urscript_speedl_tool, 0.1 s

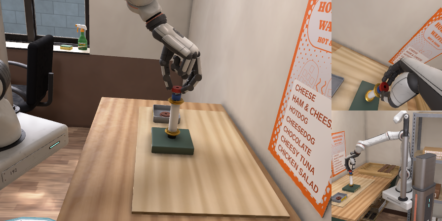R 64 273 860, 0 100 1, 99 1 -17, 27, tips 20 42 177, 35 91 178, 8 90 178, -14 61 79, -31 59 72. Camera 1321, 4 39 92, 100 -9 0

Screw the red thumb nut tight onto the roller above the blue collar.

speedl(in_tool([0.000, 0.000, 0.000, -0.02, -0.01, 1.01]), a=5)
rq_move(231)
set_thumb([0.000, 0.000, 0.000])
set_index([0.000, 0.000, 0.000])
set_middle([0.000, 0.000, 0.000])
set_ring([0.000, 0.000, 0.000])
set_little([0.000, 0.000, 0.000])
